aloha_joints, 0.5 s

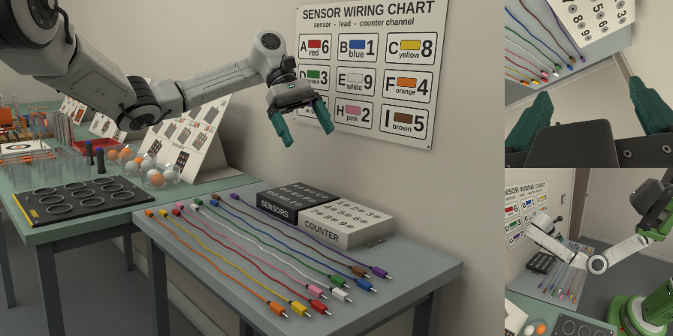R joints -51 59 56 71 -87 -96 -91, 884 55 221, 7 -64 -77, 98 -11 18, 94. Torso joints 483. Base. Camera 289 -680 418, 50 82 -28, 85 -52 0
[-0.898, 1.024, 0.985, 1.230, -1.526, -1.680, -1.588, 1.00, 0.483, 0.000, 0.000, 0.000]

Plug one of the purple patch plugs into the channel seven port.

[-0.786, 0.963, 0.932, 1.212, -1.527, -1.664, -1.835, 1.00, 0.482, 0.000, 0.000, 0.000]
